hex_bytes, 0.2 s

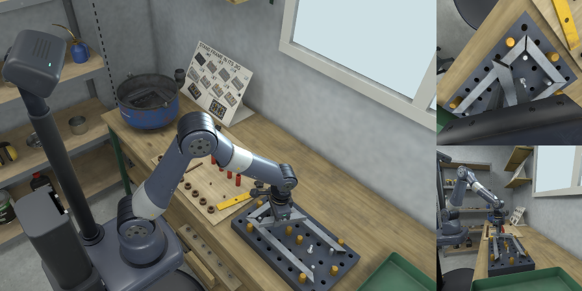R 204 1042 730, -1 100 1, -19 -1 98, 24. Base. Camera 1169, 0 68 73, 100 -1 0

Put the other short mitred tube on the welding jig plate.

6CC6217FF8027F8643FF1800800800
